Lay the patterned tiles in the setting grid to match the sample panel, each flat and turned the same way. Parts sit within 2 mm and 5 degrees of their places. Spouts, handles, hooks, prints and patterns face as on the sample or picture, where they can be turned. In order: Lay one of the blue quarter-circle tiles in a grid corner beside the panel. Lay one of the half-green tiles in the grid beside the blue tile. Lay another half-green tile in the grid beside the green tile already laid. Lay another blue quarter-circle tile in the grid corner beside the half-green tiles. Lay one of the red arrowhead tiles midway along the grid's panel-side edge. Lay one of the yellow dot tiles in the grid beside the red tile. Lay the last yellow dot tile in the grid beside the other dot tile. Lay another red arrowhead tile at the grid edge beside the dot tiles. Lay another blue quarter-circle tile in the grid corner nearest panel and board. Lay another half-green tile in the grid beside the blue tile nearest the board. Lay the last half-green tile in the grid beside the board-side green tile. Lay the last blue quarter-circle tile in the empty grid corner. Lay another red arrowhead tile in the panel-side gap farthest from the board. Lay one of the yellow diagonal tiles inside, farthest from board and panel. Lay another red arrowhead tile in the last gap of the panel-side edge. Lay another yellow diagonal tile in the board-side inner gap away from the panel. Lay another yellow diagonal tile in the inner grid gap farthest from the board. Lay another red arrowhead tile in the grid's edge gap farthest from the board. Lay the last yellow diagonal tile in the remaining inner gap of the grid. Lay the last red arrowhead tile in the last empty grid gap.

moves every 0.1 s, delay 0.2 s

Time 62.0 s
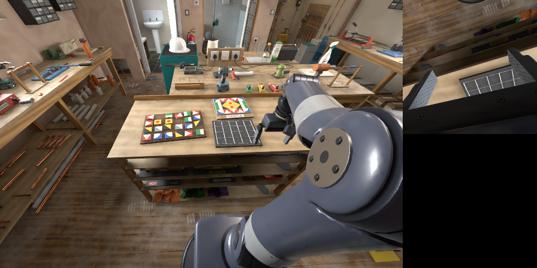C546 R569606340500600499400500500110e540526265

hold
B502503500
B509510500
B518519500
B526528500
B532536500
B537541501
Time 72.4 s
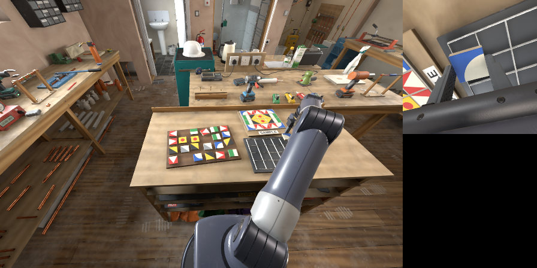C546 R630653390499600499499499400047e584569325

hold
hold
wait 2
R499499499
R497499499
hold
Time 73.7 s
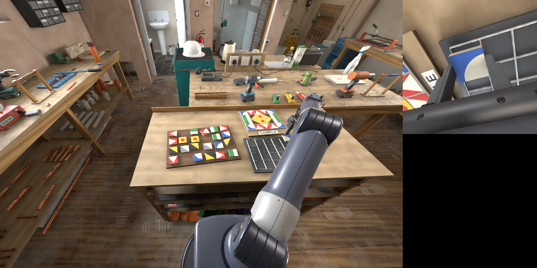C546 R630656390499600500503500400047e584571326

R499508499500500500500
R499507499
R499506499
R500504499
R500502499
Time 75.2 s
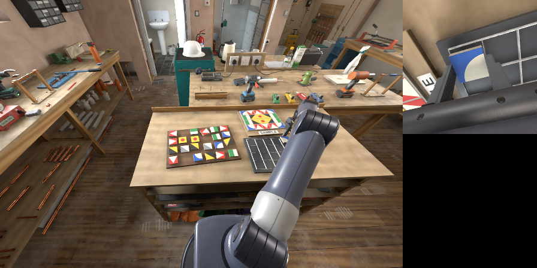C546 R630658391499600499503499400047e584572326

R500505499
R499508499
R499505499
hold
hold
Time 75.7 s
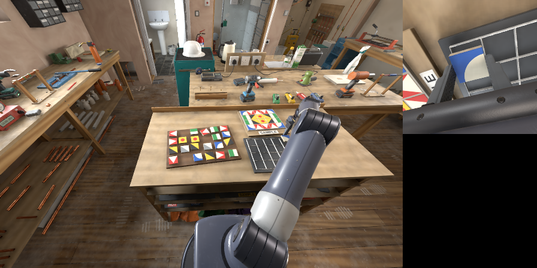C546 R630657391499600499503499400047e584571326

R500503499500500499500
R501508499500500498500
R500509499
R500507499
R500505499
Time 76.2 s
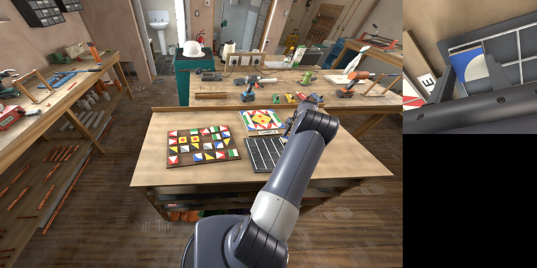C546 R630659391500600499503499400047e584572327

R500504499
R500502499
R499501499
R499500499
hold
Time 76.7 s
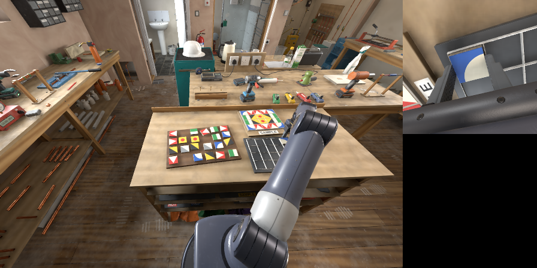C546 R630662391501600499503499400047e584573327

hold
R499500499501500500511
hold
hold
hold
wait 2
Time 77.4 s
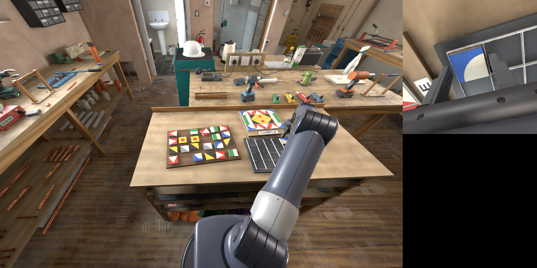C546 R630662391501600500503500400058e584572327

R498493500
R495486500
R486482501
R476483502500499500500
R464489504
R455494506500499500500
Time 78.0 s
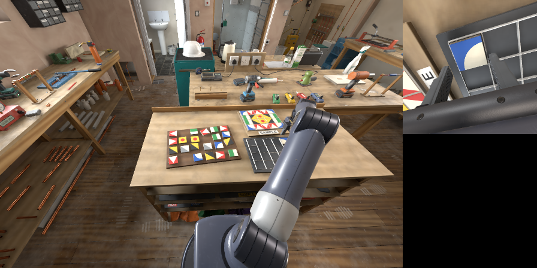C546 R624656392501600500504500400058e580567326

R450497507
R448497507500499501500
R447498507500498501500
R446498506
R446498507500499500500
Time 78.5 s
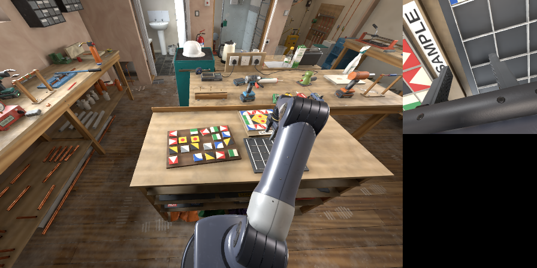C546 R601654395500600500506500400058e570560326

R447498507500499500500
R446497507500499501500
R446497507500498501500
R447498506
R447497507
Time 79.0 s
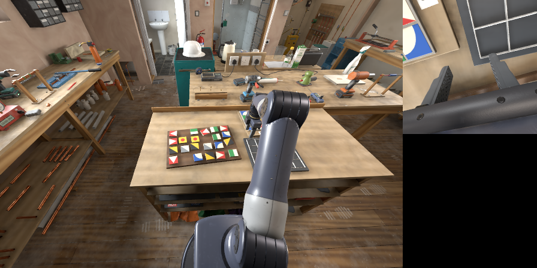C546 R571654400500600500508499400058e555556327

R446497507501499500500
R447498507
R448498506500498501500
R448498506
R447498506500499501500
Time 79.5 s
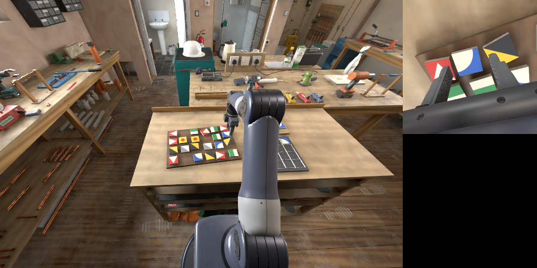C546 R542653404501600500510500401058e541555329

R446498507
R447497507500499500500
R448498506500498500500
R451499506
R454500505501499501500
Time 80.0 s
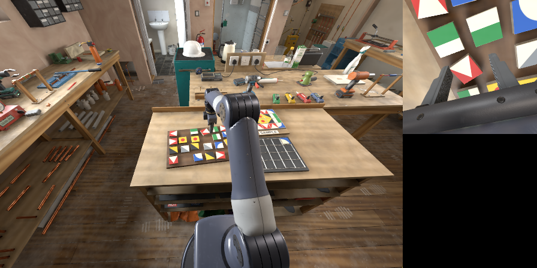C546 R513652408501600500513499401058e527560332

R462504504
R471508503500499501500
R482511502
R492511501500499500500
R498506500
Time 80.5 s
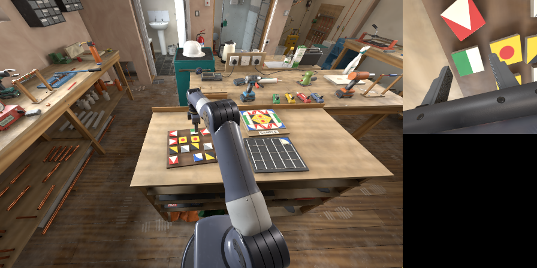C546 R492655411500600500515500401058e516568335

R500502499
hold
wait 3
R502499499
R503498499
hold
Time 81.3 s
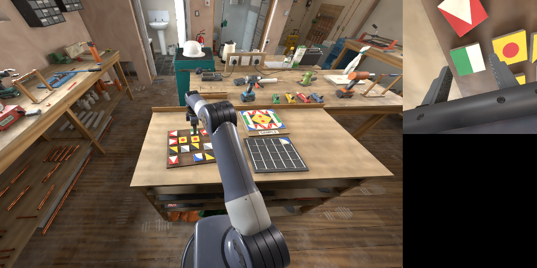C546 R490657411500600500515500401058e514570336

R501499499
hold
hold
R499506500
R498512501500501501500
R499512501
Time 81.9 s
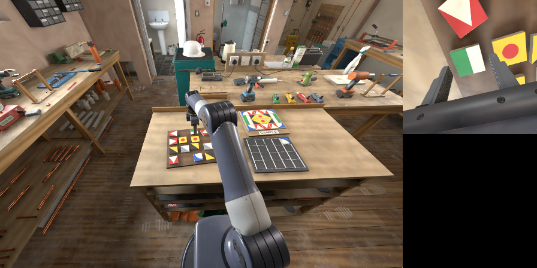C546 R491657411500600500515500401058e515570336

R500508500
R501505499
hold
R501500499
R501500499501500500485
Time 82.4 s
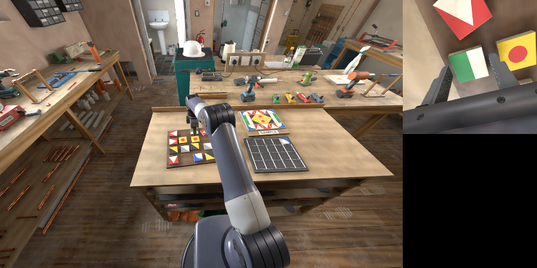C546 R490663412500600500515500401058e514573337

hold
R500498499500500500500
hold
R501499499
R501499499500500500494
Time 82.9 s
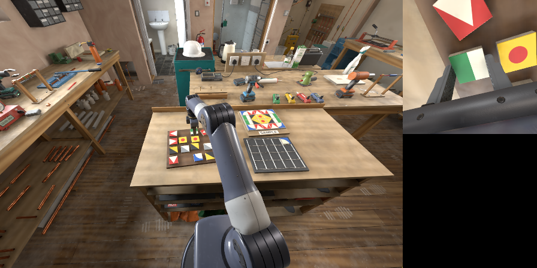C546 R490663412500600500515500401047e514573337

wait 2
R502493499
R504486499
R511480497500504500500
R519478494500508500500
R531483492500512500500
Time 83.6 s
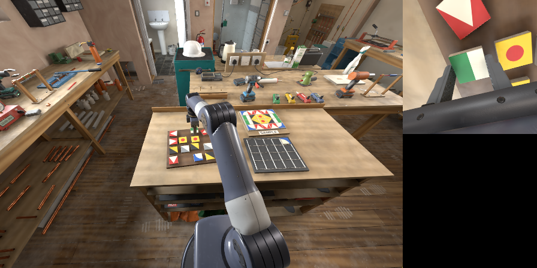C546 R491659412500600500514500401047e515571337

R540490490500514500500
R547496488500515500500
R550498488500516500500
R551498488500516500500
R551498487500515500500
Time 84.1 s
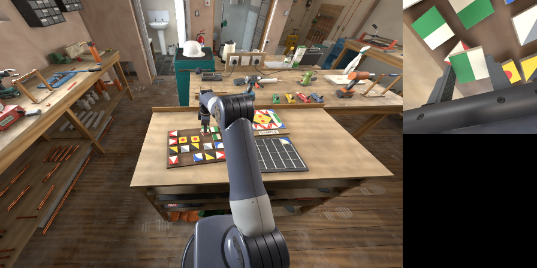C546 R511654407500600500489500401047e524561332

R551499487500515500500
R550499488500515500500
R551498487500516500500
R550498487500515500500
R551498487500515500500
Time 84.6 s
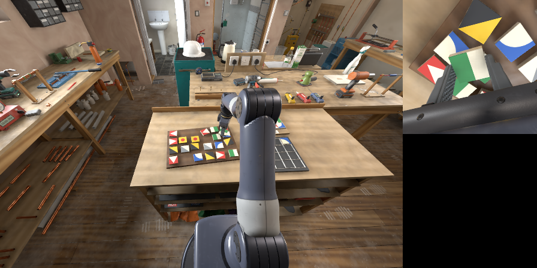C546 R538653400499600500461500408047e537553327

R551499487500516500500
R550498487500516500500
R550498487500515499500
R550499487499515499500
R550499487499515500500
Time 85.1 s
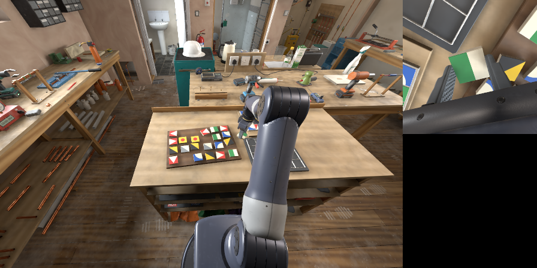C546 R565653393499600501435500424047e550550323

R550499488500515500500
R550498488501515500500
R550498487500516500500
R550499487500516500500
R550499487500515499500
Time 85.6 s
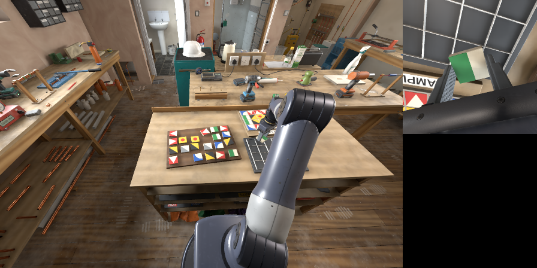C546 R593653387499600501416499446047e563551320

R550499487500515499500
R547499487500515500500
R544501488500515500500
R537504490500515500500
R529508492500515500500
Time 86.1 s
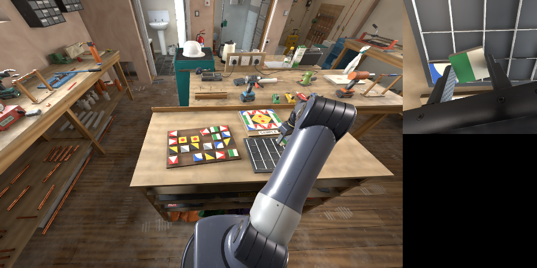C546 R619653380499600501404499473047e576556318

R518510495500513499500
R509510497500510499500
R502505499501506500500
R500501499501502500500
hold
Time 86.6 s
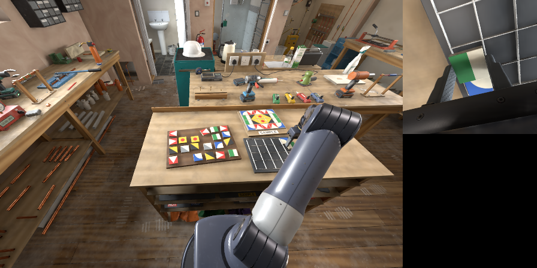C546 R631657377500600501400500496047e583561318

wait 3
R499499500
R498499500
hold
R499499499
hold
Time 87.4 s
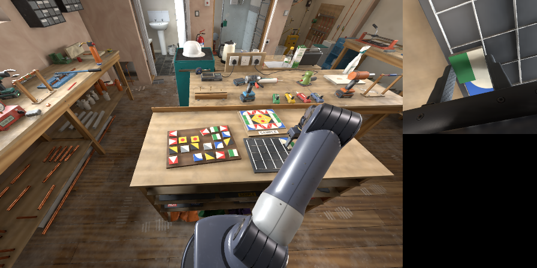C546 R630657378500600501400500496047e583561318

hold
R499503499
R499507498
R500508499
R500506499
R500505499
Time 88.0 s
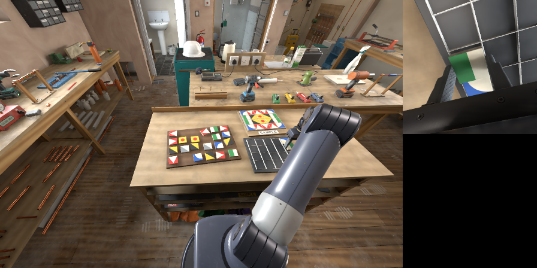C546 R630660377499600501400500496047e584562318

R499504499
R500502500
R500501500
hold
hold
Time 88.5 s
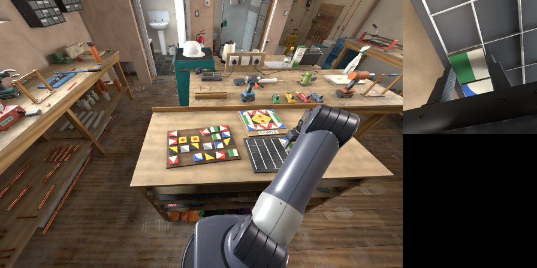C546 R630662377500600501400500496047e584563319

R499499499
hold
R499499499500500500511
hold
hold
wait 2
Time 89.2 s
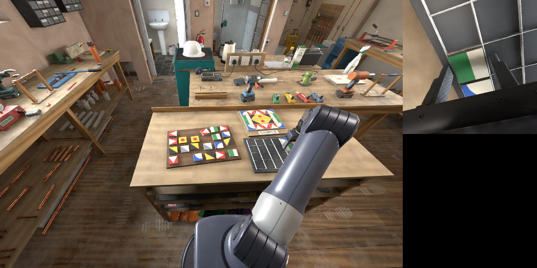C546 R630662377499600501400500496058e584563319

hold
R499493500
R496486501
R487483504500499500500
R477484507
R467488511500499500500
R459494514500498500500
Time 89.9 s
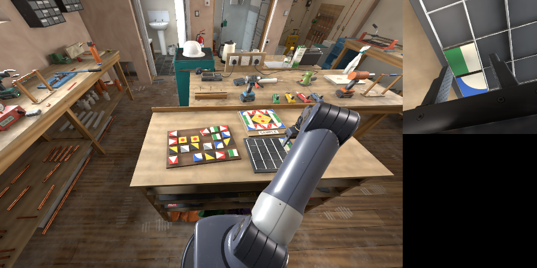C546 R625656379499600501400500496058e580559319

R454497516500498500500
R452498516500498500497
R450498517500498500497
R451497517500498500500
R451497517500498501500
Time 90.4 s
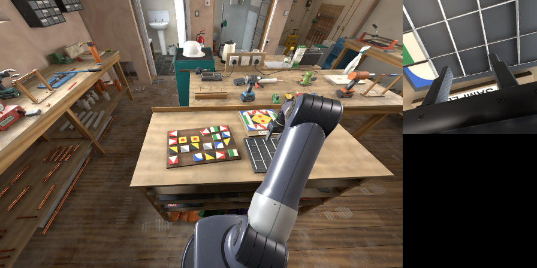C546 R603655387500600501400500492055e570555321

R451497517500498501500
R451497517
R451497516500498500500
R451498516
R452497517500498501500
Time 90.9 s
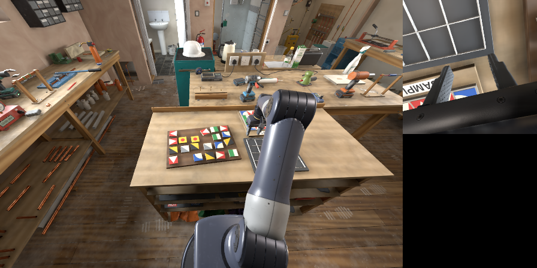C546 R576653397500600500401500489055e557554325

R451497517500498501500
R451498516500498500500
R451498516500498500500
R452497517501498501500
R454499516500498501500
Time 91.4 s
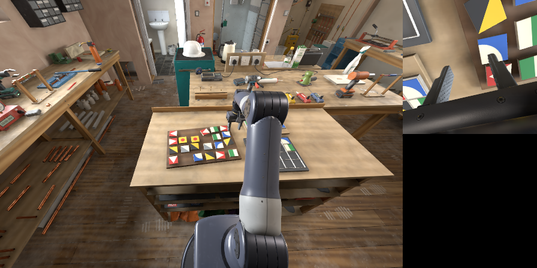C546 R549652407500600500401500485055e545557331

R457500514500498500500
R463504512500498500500
R472508509501498500500
R484511505501498500500
R492511502
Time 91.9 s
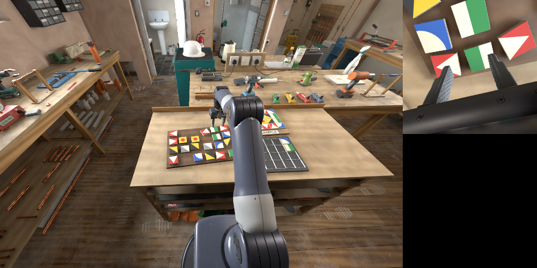C546 R527653415500600500402500482055e533565336

R498507501500499501500
hold
R501499499
hold
hold
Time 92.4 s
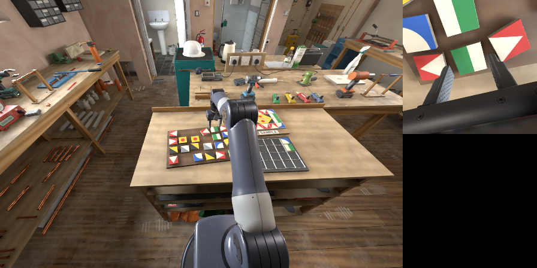C546 R523657417500600500402500480055e531569338

hold
R502499499
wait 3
R501505498
R501511498
R501511499500501500500
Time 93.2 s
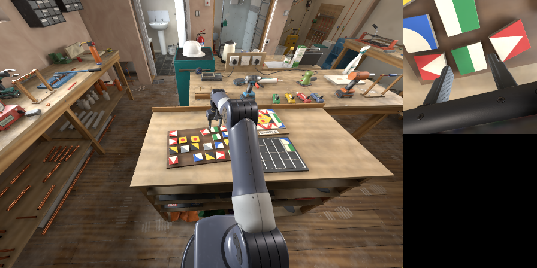C546 R523657417500600500402500480055e531568338

R501508500
R501504499
R500502499
R500501499
R500500499500500500488
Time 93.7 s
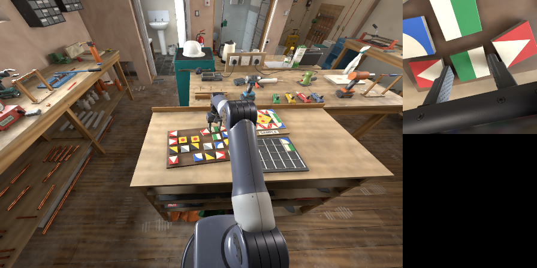C546 R524662416500600500402500480055e531570339

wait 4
R501499499500500500494
hold
hold
R501492499
R503485498
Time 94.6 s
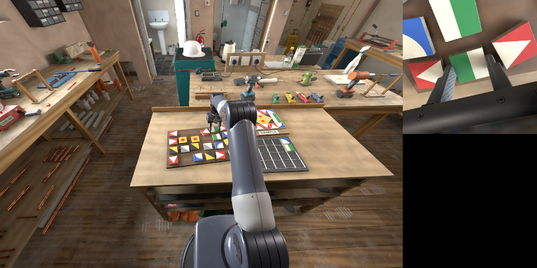C546 R524663416500600500402500480047e531570340

R511479494
R520478490500501500500
R531483485
R540492480500502500500
R547497477
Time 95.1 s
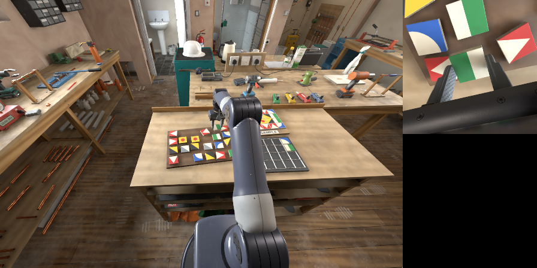C546 R530654414500600500402500481047e535563335

R550498476500502500500
R550498476500502500500
R551498475500502499500
R550498476500502499500
R551499475500502500500
